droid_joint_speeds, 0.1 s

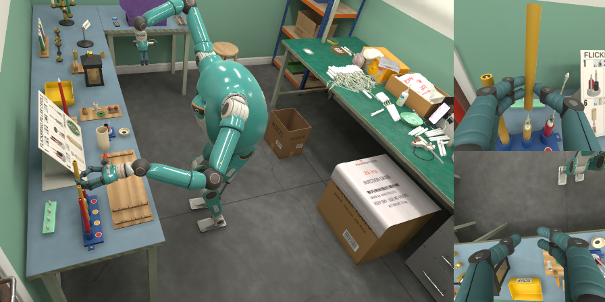R joints 21 130 -3 113 -58 81 117, 359 -429 285, -8 -12 -99, 6 99 -12, 26, tips 0 -22 145, 12 21 146, -12 21 146. L joints 45 54 -9 88 -146 29 -69, 729 381 236, 97 -11 -20, -11 -99 -1, 10, tips 0 14 145, 12 -13 146, -12 -13 146. Torso joints 436. Base. Camera 605 1335 1260, -33 -66 -67, -94 32 14

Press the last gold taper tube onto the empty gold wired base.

[0.00, 0.00, 0.00, 0.00, 0.00, 0.00, 0.00, 0.79, 0.000, 0.000, 0.000, 0.000, 0.000, 0.000, 0.000, 0.000, 0.000, -0.12, -0.17, -0.06, -0.21, -0.11, -0.31, -0.08, 1.00, 0.000, 0.000, 0.000, 0.000, 0.000, 0.000, 0.000, 0.000, 0.000, 0.000, 0.000, 0.000, 0.00]
